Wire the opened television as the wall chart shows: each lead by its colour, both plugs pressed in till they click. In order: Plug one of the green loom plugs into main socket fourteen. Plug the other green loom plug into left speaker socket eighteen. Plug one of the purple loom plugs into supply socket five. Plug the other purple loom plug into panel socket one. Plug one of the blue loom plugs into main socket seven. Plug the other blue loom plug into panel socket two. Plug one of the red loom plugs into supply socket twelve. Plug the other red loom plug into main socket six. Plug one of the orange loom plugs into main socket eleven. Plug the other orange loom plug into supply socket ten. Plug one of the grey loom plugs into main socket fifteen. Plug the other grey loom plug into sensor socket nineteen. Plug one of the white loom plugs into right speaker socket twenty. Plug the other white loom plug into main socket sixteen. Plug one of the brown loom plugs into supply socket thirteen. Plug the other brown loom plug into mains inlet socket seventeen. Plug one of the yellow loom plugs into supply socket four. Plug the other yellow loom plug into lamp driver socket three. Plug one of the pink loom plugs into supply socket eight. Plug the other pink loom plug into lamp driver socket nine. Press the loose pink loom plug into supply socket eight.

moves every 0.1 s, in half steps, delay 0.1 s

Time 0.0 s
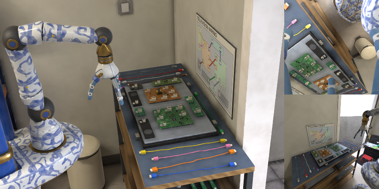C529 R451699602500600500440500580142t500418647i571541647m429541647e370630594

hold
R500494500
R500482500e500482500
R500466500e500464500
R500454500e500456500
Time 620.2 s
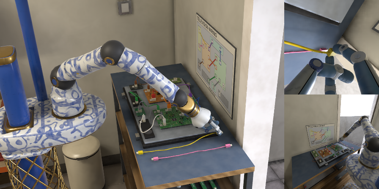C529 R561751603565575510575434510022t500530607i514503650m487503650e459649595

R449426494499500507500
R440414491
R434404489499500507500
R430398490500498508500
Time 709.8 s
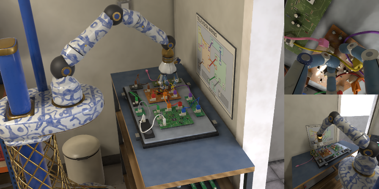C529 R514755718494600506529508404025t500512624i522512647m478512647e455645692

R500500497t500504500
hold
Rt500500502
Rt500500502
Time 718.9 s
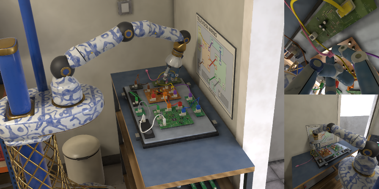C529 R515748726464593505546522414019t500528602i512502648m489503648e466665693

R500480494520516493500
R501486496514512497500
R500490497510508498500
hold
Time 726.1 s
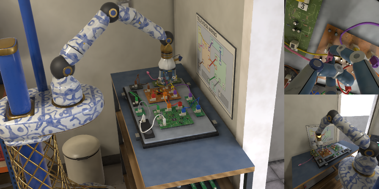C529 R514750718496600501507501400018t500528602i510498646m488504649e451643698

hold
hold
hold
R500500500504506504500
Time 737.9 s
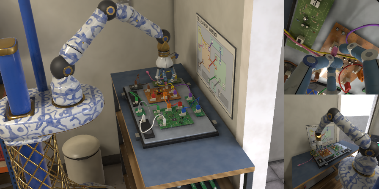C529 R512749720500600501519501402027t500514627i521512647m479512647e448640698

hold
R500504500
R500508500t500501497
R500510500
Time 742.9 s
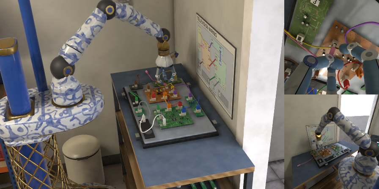C529 R512747720500600501520501402027t500515626i521512647m479512647e447639697

Rt500509490
Rt500512486
Rt500510487
Rt500506491
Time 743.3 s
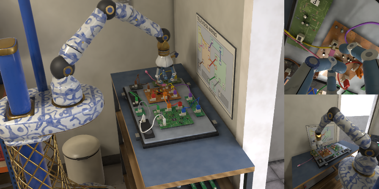C529 R512747720500600501520501402032t500522617i521512647m479512647e447639697

Rt500502494
Rt500501494
Rt500501495
Rt500500495
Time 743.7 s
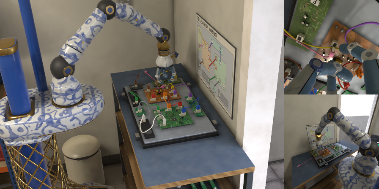C529 R512747720500600501520501402035t500528606i521512647m479512647e447639697

hold
Rt500500498
hold
Rt500500501
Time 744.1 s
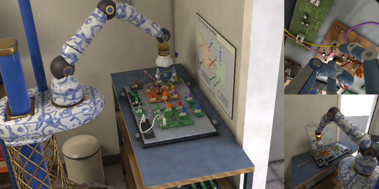C529 R512747720500600501520501402036t500528602i521512647m479512647e447639697

Rt500500501
hold
hold
hold
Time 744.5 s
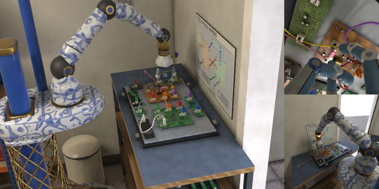C529 R512747720500600501520501402036t500528602i521512647m479512647e447639697

hold
R511496494
R522494488
R523498478
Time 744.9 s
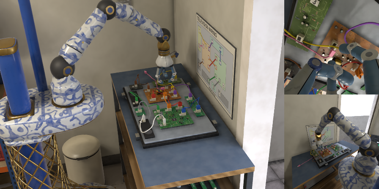C529 R512747719500600501520501402036t500528603i521512647m479512647e448639697

R516502471
R502502477
R488502486
R481502488
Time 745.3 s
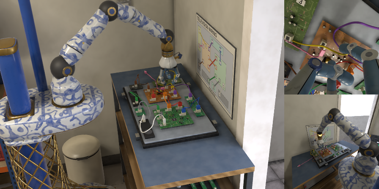C529 R515747714500600501520501402036t500528602i521512647m479512647e449639695

R481502488
R484500485
R488498481
R492496479
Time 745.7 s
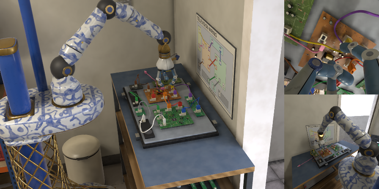C529 R512747712500600501520501402037t500528603i524512647m479512647e448637694

R495494485
R497486500
R498478517
R499470531
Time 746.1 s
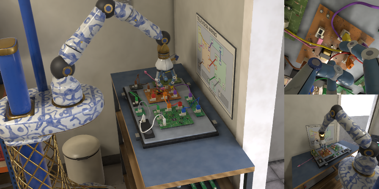C529 R511746709500600501520501402037t500528602i525510647m479512647e447635692

R504468537
R506474535
R507482531
R505492518
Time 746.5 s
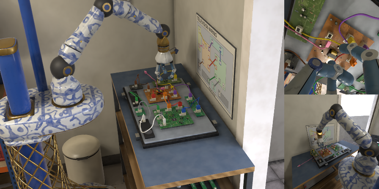C529 R511739717500600501520501402036t500528602i522512647m479512647e445635695

R502498507
hold
hold
R501494493
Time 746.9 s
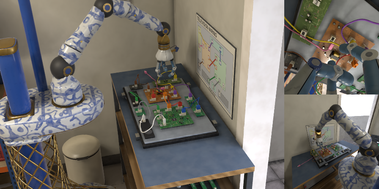C529 R512738719500600501520501402036t500528602i522512647m479512647e445636696

R502486486
R503470479500498500500
R505456474501494501500
R502450480504482501500
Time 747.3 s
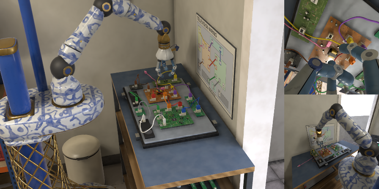C529 R513734716500600501521501402036t500528602i522512647m479512647e444633692

R498448493507468501500
R493452513511450502500
R489462530514434502500
R485472540517428499500
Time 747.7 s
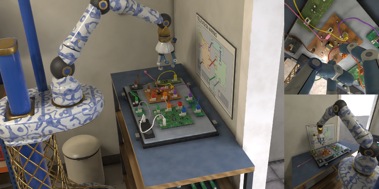C529 R512723716498600508549508413036t500528603i521512647m479512647e442629686

R482480546518424498500
R481490548521424495500
R481498550522426493500
R481502550524424492500
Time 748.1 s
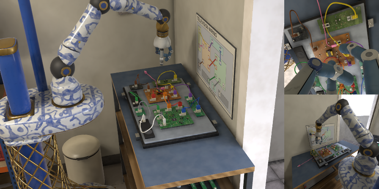C529 R508719726494598518585514450036t500528602i521512647m479512647e443628684

R481506553524424489500
R481508553525426485500
R478508553526428483500
R478506553528428482500
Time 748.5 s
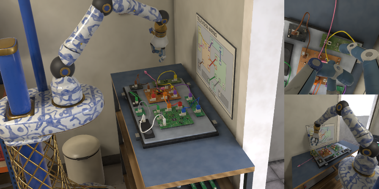C529 R504720738489595530599509507036t500528603i521512647m479512647e445629681

R481504553527428479500
R481506553529428475500
R481506553530432473500
R480506552530434473500
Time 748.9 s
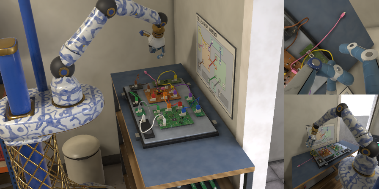C529 R498721752484589543575483563036t500528602i521512647m479512647e451633678

R480508552530434470500
R481510553531436469500
R481514550530442470500
R482528546526450472500
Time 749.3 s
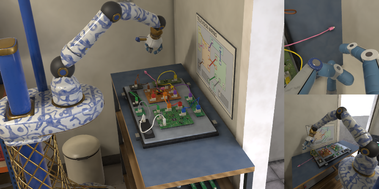C529 R494723762480583553537457582036t500528602i521512647m479512647e455637676

R484542545523460475500
R486556539519470479500
R489566533515476484500
R487572532514478485500
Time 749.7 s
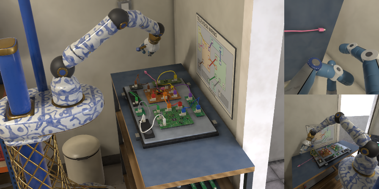C529 R490731772477577559500439579036t500528602i521512647m479512647e462646676

R487572532512480487500
R487566529512482487500
R490556526511486488500
R494538519508490491500
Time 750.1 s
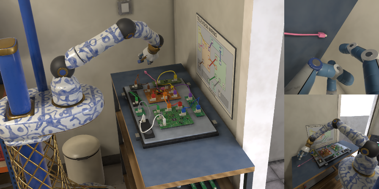C529 R488747780475574563481433571036t500528602i521512647m479512647e469659679

R495524512503494494500
hold
R499502499501500499500
R500500497
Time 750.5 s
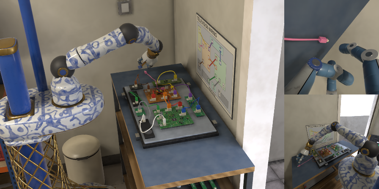C529 R487752783475573564474431568036t500528603i521512647m479512647e470664681

hold
R499502501
R499510501
R501520501
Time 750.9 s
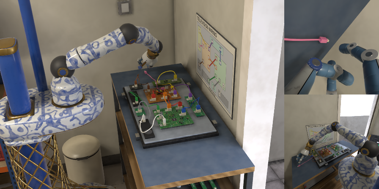C529 R487753783475572564474431568036t500528602i521512647m479512647e470664680

R502532504497502500500
R502542504
R500540503
R500532500
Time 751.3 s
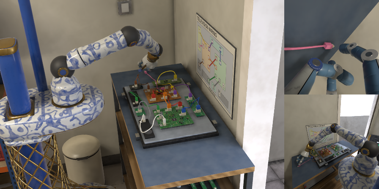C529 R487760783476573564475432569036t500528603i521512647m479512647e471669682

R500520500
R500510500
R500504500
hold
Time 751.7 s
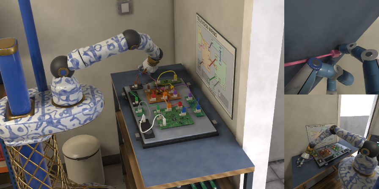C529 R487765783476573564475432569036t500528602i521512647m479512647e472673683

hold
hold
Ri492495501m509495501
hold
Ri491495500m509495500
